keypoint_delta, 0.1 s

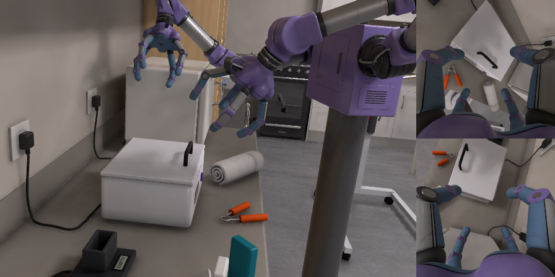R -156 201 1380, -4 84 -54, -86 24 45, 137, tips 0 -82 179, 74 0 179, 0 74 179, -74 0 179. L 51 249 1064, -54 81 22, -83 -56 3, 139, tips 0 83 179, 75 0 179, 0 -75 179, -75 0 179. Camera 546, 2 29 96, 100 -8 0

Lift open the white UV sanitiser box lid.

R500500500484504509515496493t500509500i488500500m500488500r512500500 L484514493508491505470481531t500491500i488500500m500512500r512500500
